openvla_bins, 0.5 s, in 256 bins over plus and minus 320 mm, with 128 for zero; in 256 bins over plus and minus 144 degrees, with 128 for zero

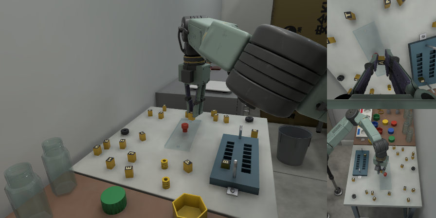R 99 1 664, 5 93 37, 76 21 -62, 18. Base. Camera 332, -5 -93 -36

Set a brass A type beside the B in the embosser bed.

145 148 79 127 117 124 31 128 128 128
